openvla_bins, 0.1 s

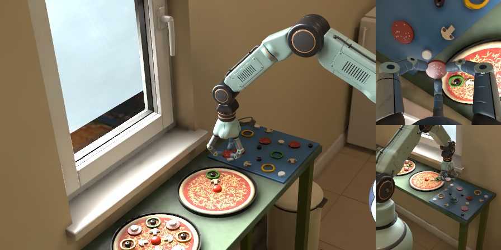R 139 105 1897, 5 86 51, -30 50 -81, 37, tips 0 -31 133, 21 12 132, -22 12 131. Base. Camera 1097, -5 -87 -50

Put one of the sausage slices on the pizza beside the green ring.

113 136 116 128 128 128 40 128 128 128 128 128 128 128 128 128 128 128 128
